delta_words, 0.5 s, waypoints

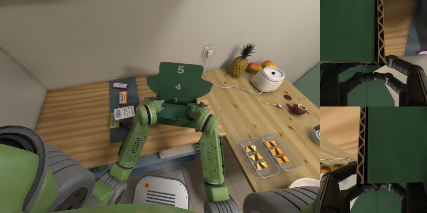R 199 602 403, 10 67 74, -99 0 13, 4, tips 19 -11 132, 18 9 129, -18 10 132, -18 2 121. L -30 597 437, 10 67 74, -99 0 14, 6, tips 19 8 131, 18 -14 130, -18 -6 131, -18 6 131. Base. Head 8 56. Camera 721, 0 83 56, 100 0 0

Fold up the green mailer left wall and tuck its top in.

R left 3 away 2 tipaway 0 close 4t500509495i500488493m500489492r500498505 L left 3 down 1 away 2 tipaway 0 close 6t500498499i501505497m500508496r500493496 B500501500
